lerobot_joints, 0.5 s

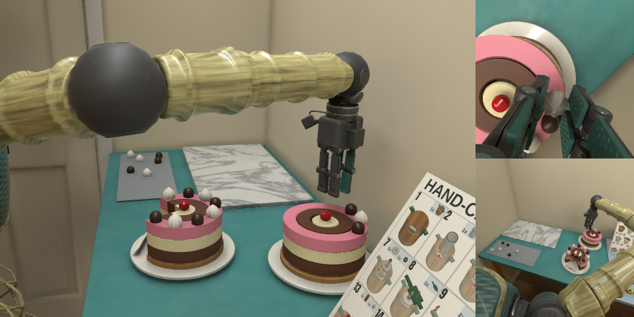R joints 127 66 51 84 105 87 -83, 750 -613 145, 0 1 -100, 100 9 0, 24. Torso joints 592. Camera 105 -1199 481, 53 79 -32, 83 -55 2
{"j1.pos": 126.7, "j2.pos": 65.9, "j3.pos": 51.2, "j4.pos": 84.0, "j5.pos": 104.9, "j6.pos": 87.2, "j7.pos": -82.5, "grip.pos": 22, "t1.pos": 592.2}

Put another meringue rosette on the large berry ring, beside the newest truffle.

{"j1.pos": 126.0, "j2.pos": 66.2, "j3.pos": 50.8, "j4.pos": 84.3, "j5.pos": 104.7, "j6.pos": 86.1, "j7.pos": -82.4, "grip.pos": 19, "t1.pos": 592.2}
